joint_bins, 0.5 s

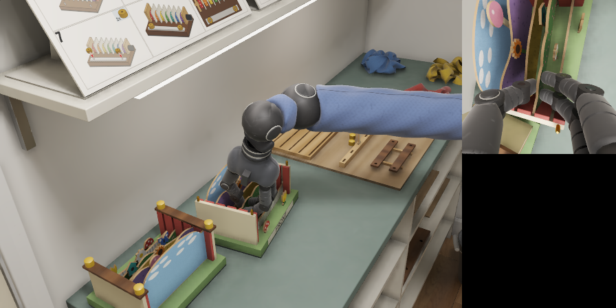R joints 29 20 4 72 -36 -94 -121, 890 -561 917, 11 -33 -94, -81 52 -27, 1, tips 0 -12 177, 15 12 178, -15 11 178. Torso joints 943. Base. Camera 1041 322 1595, -12 -84 -52, -98 19 -7

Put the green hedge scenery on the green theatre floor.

117 147 96 141 141 154 146 0 128 128 128 128 128 128 128 128 128 128 128 128 128
